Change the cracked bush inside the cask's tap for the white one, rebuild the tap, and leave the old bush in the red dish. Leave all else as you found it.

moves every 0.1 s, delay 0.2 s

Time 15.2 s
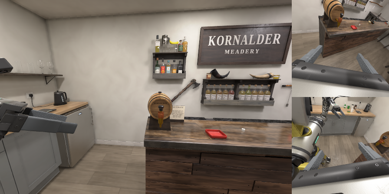C511 R555507273416545530516468593110e625547235 L451527312563548561574487434110e378561269 E519511

hold
B503500502
B513500506
B525500512
B537501518
B547501523
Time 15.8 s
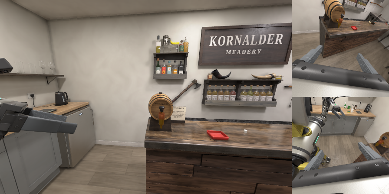C510 R555507273416545530516468593110e625547235 L451527312563548561574487434110e379561269 E519511

B555501526
B560501529
B563502530
L499500500 B563502531
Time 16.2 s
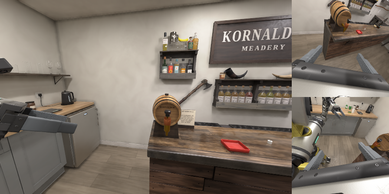C511 R555507273416545530516468593110e625547235 L451527312563548561574487434110e378561269 E519511

B560502529
B555501527
B548501524
B539501519
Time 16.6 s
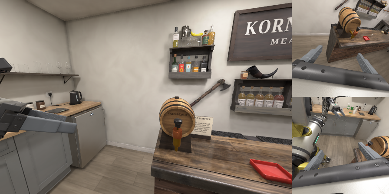C511 R555507273416545530516468593110e624547230 L451527311563549561574487434110e378561267 E519511

L500500499 B528501514
B516500508
hold
hold
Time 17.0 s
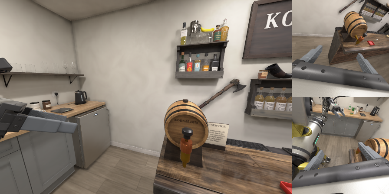C511 R555507273416545530516468594110e625547233 L451527311563549561574487434110e378561268 E519511

hold
hold
hold
hold
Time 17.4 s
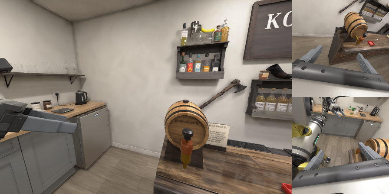C511 R555507273416545530516468593110e625547235 L451527311563548561574487434110e379561269 E519511

hold
E494503
E473517
E441537
E411556
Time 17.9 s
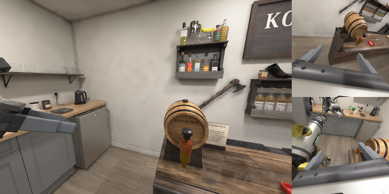C511 R554507273415545529515468594110e625547236 L450526311562548562575487435110e378561267 E518511

E393567
E395565
E416552
hold
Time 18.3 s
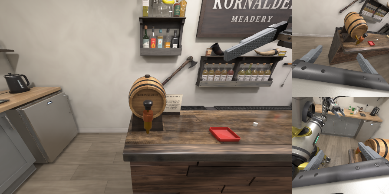C527 R531502293411545491474468591110e611542289 L421521283531548582595487472110e374555213 E493527

hold
hold
hold
hold
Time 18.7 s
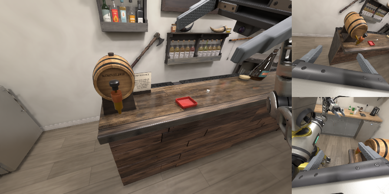C533 R521500298414545476459468586110e600540307 L413519270516548586598487489110e378553193 E484533

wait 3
L502500500500501500500
L505501499499503500500
L509503497498505501500
L512504496498508501500
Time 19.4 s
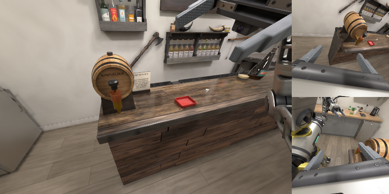C533 R520500298414545476459468585110e600540308 L413519269517549586598487488110e379553193 E483533

L516503496498511501500e498500505
L516502496498511499500e498500508
L513500497499509497500e499501508
L509497500500507495500e498506508
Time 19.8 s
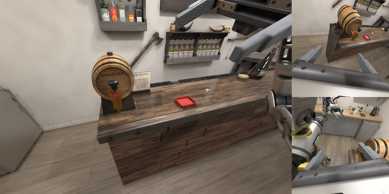C533 R520500298414545476459468585110e600540308 L420521267529552580596487474110e378553195 E483533

L507495502501506493500e499506509
L507494503501506491500e500505510
L507492504501506490500e499506512
L508491504501506490500e498506515
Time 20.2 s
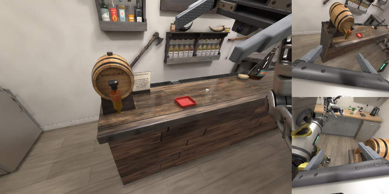C533 R520500298414545476459468585110e600540308 L424519268542548577591478464110e377556198 E483533

L509491504501507491500e498505516
L510489505501508490500e498505518
L512488505500509490500e498503520
L513488504500510490500e499501521
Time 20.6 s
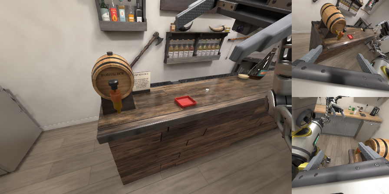C533 R520500298414545476459468585110e599540308 L428514270557539572582465454110e376558205 E483533

L513487505500510491500e498502522
L512489508499509491500e499501526
L510493514497506493500e499500527
L509498522496502495500e501500530
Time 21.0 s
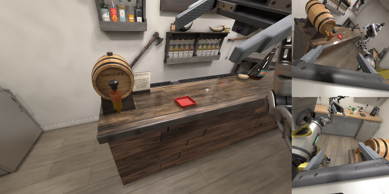C533 R520500298414545476459468585110e600540308 L433509273572531563569454444110e376558215 E483533

L510503527494500497500e501500529
L512507529494499499500e503498531
L515508529494498501500e504496533
L518508528494498503500e504492532
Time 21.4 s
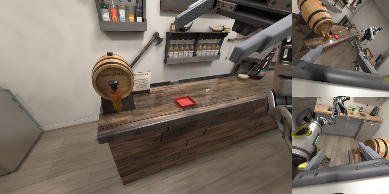C533 R520500298414545476459468585110e600540308 L437510282574532559565447446110e376558225 E483533

L521508528494498504500e505489532
L523508527495498506500e506486532
L524509525496498507500e507483529
L524509523497497508500e507481526
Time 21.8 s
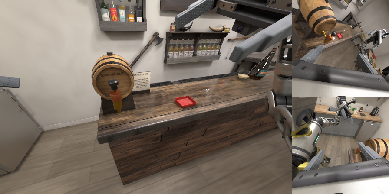C533 R520500298414545476459468585110e600540308 L447513296571542557570446453110e378552243 E483533

L524510521497496509500e508479525
L523510520498496510500e509478524
L521510519499496511500e509476521
L520510517500495512500e508474518
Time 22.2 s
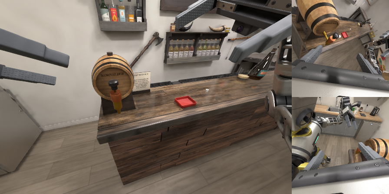C533 R520500298414545476459468585110e600540308 L457517304563553557578453458110e381546252 E483533

L517509516501495511500e510475517
L515509515502495511500e510477514
L512509514502495511500e510477512
L510508512503495511500e509477509
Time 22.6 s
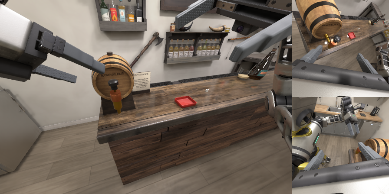C533 R520500298414545476459468585110e599540308 L465522312549562561587467464110e385535261 E483533

L507506511503495510500e510476507
L506505510503495509500e509479506
L504505510503495508500e508482505
L502504509503496507500e507484503
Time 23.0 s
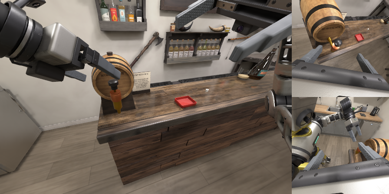C533 R520500298414545476459468585110e600540308 L469525318533566567594484470110e389524265 E483533

L501503507503497507500e506486502
L501502505503497506500e506488502
L501501504502497504500e505491502
L500501503502498503500e503494501
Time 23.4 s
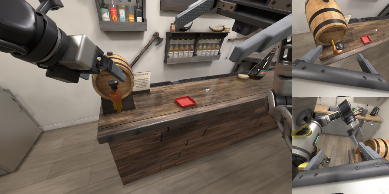C533 R520500298414545476459468585110e600540308 L470526321521566572597496475110e393517267 E483533

L500501502
hold
hold
L501505506500500500460
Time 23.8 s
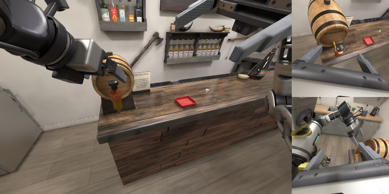C533 R520500298414545476459468585110e600540308 L470527322517565574597500478110e394514267 E483533

L502511511500500500460
L504515516500500500463
L504517518
L504515515
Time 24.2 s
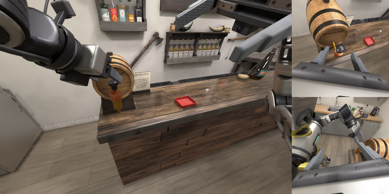C533 R520500298414545476459468585110e600540308 L471530326517565574597500478070e395516268 E483533

L503512512500500501500
L502509510
L502508508
hold
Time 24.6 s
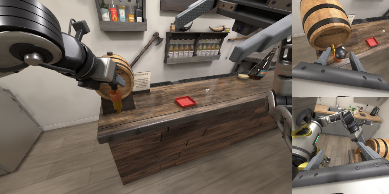C533 R520500298414545476459468585110e600540308 L472536332516566574598501478059e397519272 E483533

L500501501
hold
L500500500500500500460
L500500500500500500460
L500500500500500500460
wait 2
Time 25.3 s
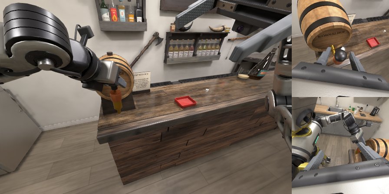C533 R520500298414545476459468585110e600540308 L473538334516566574597501478059e397521273 E483533

L500500500500500500460
L499500500500500500490
L499500500500500500490
L500500500500500500490
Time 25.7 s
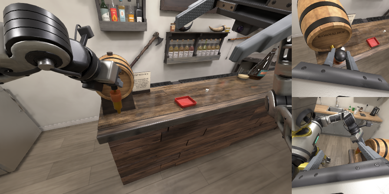C533 R520500298414545476459468585110e600540308 L473538334516566574597501478033e397521273 E483533

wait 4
L500497500
L500494500
L500491500
L500488499
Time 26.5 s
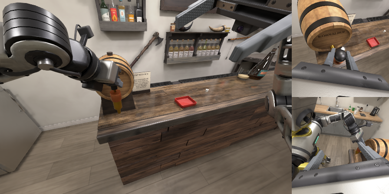C533 R520500298414545476459468585110e600540308 L473537334516566574597501478033e397521272 E483533

L500491499
L500490500
L500493500
hold
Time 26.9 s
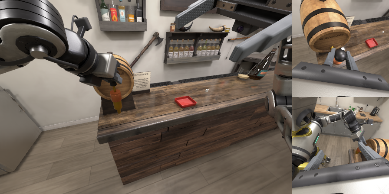C533 R520500298414545476459468585110e600540308 L473533334516566574597501478033e398518272 E483533

hold
R498500499499503499460 L494498496
R496499497497506498460 L486495490
R493498495495509496464 L475495482e478500478
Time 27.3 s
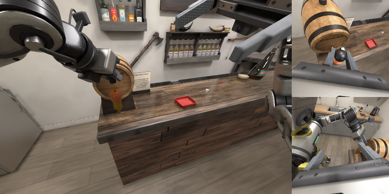C533 R520500298414545476459468585110e600540308 L473532334516566574597501478033e398518272 E483533

R491498494494511495500 L467499477e471503469
R490499492493513495500 L461501474
R490499493492515494500 L459503472
R491499493492515494500 L459504471
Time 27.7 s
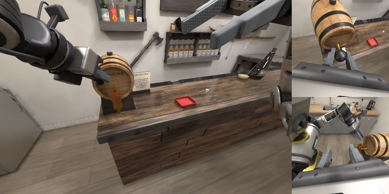C533 R518499296414548483469476592056e601535307 L463530326517565574597501478033e389518263 E483533

R490499494492515494500 L459504471
R490499495492515494500 L462503474
R491500495492515494500 L466502477
R492501495492515494500 L475502483
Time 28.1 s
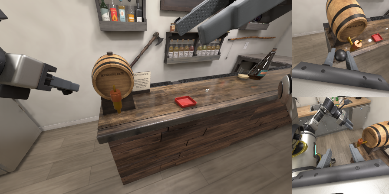C533 R513499293417556498492491599056e599525308 L443532312517565574597501478033e375526237 E483533

R491501496493515494500 L484502489
R491501497492515494500 L490501494
R492501497492515494500 L494500497
R492502498492516494500 L498500498
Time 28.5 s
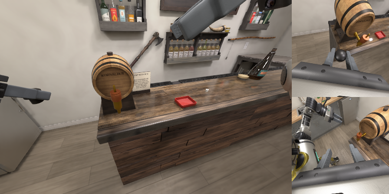C533 R509499291424564510515503599056e594515309 L433532306517565574597501478033e372528225 E483533

R492502498492515494500
R492503499492515494500 L500500500
R492503500492515494500
R492504501492515494500
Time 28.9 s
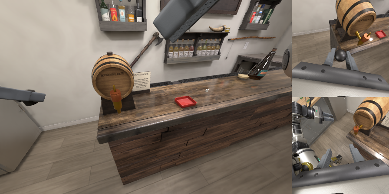C533 R505500290434573518538512592056e588505309 L432532305516566574597501478033e372528224 E483533

R492504502492515493500
R492505504492515493500
R492506505492515494500
R492508507492515494500
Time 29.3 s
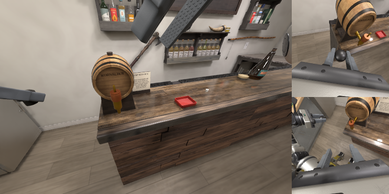C533 R501502291447582522559518578056e581498308 L432532305516566574597501478033e372528224 E483533

R492509510493515494500
R492511514493515494500
R492513517492515494500
R492516524492515494500
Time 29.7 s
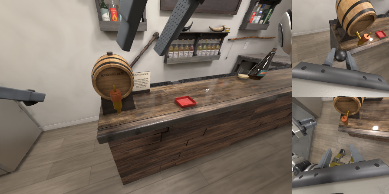C533 R498505294458588523576519563056e576495309 L432532305516566574597501478033e372528224 E483533

R492520530492515494500e493500503
R492523536492515494500e495499501
R493524540493515494500
R492525541493515494500
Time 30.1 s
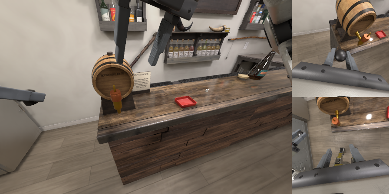C533 R495513304472594520589518541056e572495310 L432532305516566574597501478033e372528224 E483533

R491525540492515494500
R486523534492515494500
R479520527493515494500
R469516517493515494500e458495501
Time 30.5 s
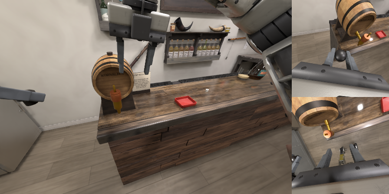C533 R490525324487598512598511514056e563498314 L432532305516566574597501478033e372528224 E483533

R462513509493514494500e452491495
R466513503495511496500e458497496
R475518500497508497500e471505499
R487523500498504499500
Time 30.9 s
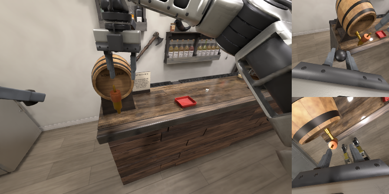C533 R477532330498600502600502492056e544497314 L432532305516566574597501478033e372528224 E483533

R496526500
R500523500 L500500500
R500517500
R499511499
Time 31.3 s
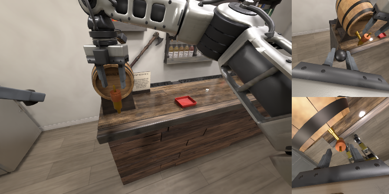C533 R472541330500600500599500486056e541500315 L432532305517566574597501478033e372528224 E483533

R500507499
R500503500
hold
R500500500
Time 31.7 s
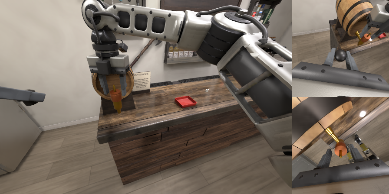C533 R472546330500600500599500486056e542502317 L432532305517566574597501478033e372528224 E483533

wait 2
R500500499
R500500499500500500460
R500500499500500500460
R500500500500500500461
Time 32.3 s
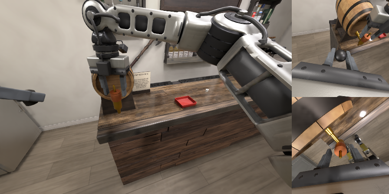C533 R472546330500600500599500486054e542503317 L432532305516566574597501478033e372528224 E483533

hold
R500500500500497500500
R500500500500478500500
R500500499500457500500
R500500500500447500500
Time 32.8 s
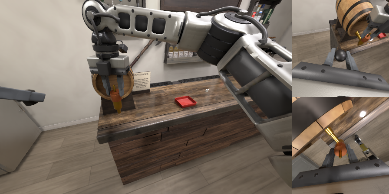C533 R472546330500600500599500488037e542503317 L432532305516566574597501478033e372528224 E483533

R500500500500445500500
R500500500500445500500
R500500500500446500500
R500500500500446500500
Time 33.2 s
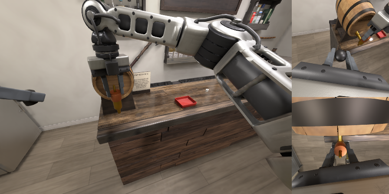C533 R472546330500600500576500565036e542507319 L432532305517566574597501478033e372528224 E483533

R500500500500446500500
R500500500500446500500e501497499
R500500500500446500500
R500500500500446500500e500500500
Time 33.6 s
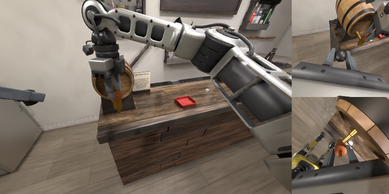C533 R472546330500600500514500599036e541509319 L432532305517566574597501478033e372528224 E483533

R500500500500446500500
R500500500500446500500e501497499
R500500501500446500500
R500500501500446500500
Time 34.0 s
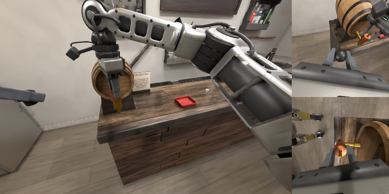C533 R472546330500600500438500578036e541509319 L432532305517566574597501478033e372528224 E483533

R500500501500446500500e501498499
R500500501500446500500
R500500501500449500511e500500500
R500500501500468500500
